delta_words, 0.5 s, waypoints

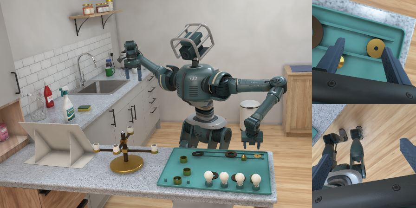R -185 483 2008, 0 100 0, -70 0 72, 110. L 469 846 1638, 13 87 47, 97 -1 -25, 60. Base. Camera 920, -3 32 95, 100 9 0

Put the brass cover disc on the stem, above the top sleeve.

R right 0 L right 36 down 3 near 3 tipaway 1 cw 3
